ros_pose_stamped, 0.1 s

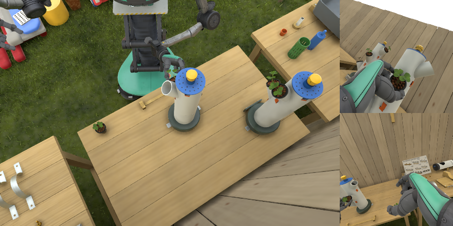R 447 -380 518, 12 78 -62, 98 0 19, 42, tips 15 8 125, 15 85 125, 6 44 74, -10 40 66, -22 39 60. L 484 164 284, 100 -1 -1, -1 -89 -46, 33, tips 15 -14 124, 15 -79 125, 6 -46 63, -10 -43 56, -22 -42 51. Base. Camera 938 129 1138, -32 1 -95, 3 100 0
right_pose: {position: {x: 0.4472, y: -0.3804, z: 0.5179}, orientation: {x: -0.607, y: -0.663, z: -0.363, w: 0.245}}
right_gripper: {position: 0.0415}
right_thumb: {thumb_x: 0.0150, thumb_y: 0.0079, thumb_z: 0.1246}
right_index: {index_x: 0.0148, index_y: 0.0852, index_z: 0.1252}
right_middle: {middle_x: 0.0059, middle_y: 0.0435, middle_z: 0.0741}
right_ring: {ring_x: -0.0102, ring_y: 0.0402, ring_z: 0.0657}
right_little: {little_x: -0.0217, little_y: 0.0388, little_z: 0.0598}
left_pose: {position: {x: 0.4844, y: 0.1643, z: 0.2835}, orientation: {x: -0.689, y: 0.170, z: -0.685, w: 0.164}}
left_gripper: {position: 0.0334}
left_thumb: {thumb_x: 0.0150, thumb_y: -0.0137, thumb_z: 0.1244}
left_index: {index_x: 0.0148, index_y: -0.0787, index_z: 0.1255}
left_middle: {middle_x: 0.0063, middle_y: -0.0455, middle_z: 0.0625}
left_ring: {ring_x: -0.0104, ring_y: -0.0426, ring_z: 0.0555}
left_little: {little_x: -0.0221, little_y: -0.0417, little_z: 0.0508}
base: {forward: 0.0000, left: 0.0000, turn_left: 0.000}

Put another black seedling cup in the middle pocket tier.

right_pose: {position: {x: 0.4471, y: -0.3805, z: 0.5179}, orientation: {x: -0.607, y: -0.664, z: -0.363, w: 0.245}}
right_gripper: {position: 0.0413}
right_thumb: {thumb_x: 0.0156, thumb_y: 0.0078, thumb_z: 0.1247}
right_index: {index_x: 0.0148, index_y: 0.0857, index_z: 0.1251}
right_middle: {middle_x: 0.0057, middle_y: 0.0437, middle_z: 0.0735}
right_ring: {ring_x: -0.0102, ring_y: 0.0401, ring_z: 0.0657}
right_little: {little_x: -0.0214, little_y: 0.0388, little_z: 0.0598}
left_pose: {position: {x: 0.4866, y: 0.1651, z: 0.2802}, orientation: {x: -0.690, y: 0.170, z: -0.684, w: 0.164}}
left_gripper: {position: 0.0179}
left_thumb: {thumb_x: 0.0160, thumb_y: -0.0290, thumb_z: 0.1225}
left_index: {index_x: 0.0162, index_y: -0.0639, index_z: 0.1236}
left_middle: {middle_x: 0.0063, middle_y: -0.0456, middle_z: 0.0626}
left_ring: {ring_x: -0.0106, ring_y: -0.0428, ring_z: 0.0552}
left_little: {little_x: -0.0214, little_y: -0.0408, little_z: 0.0515}
base: {forward: 0.0001, left: 0.0000, turn_left: 0.000}
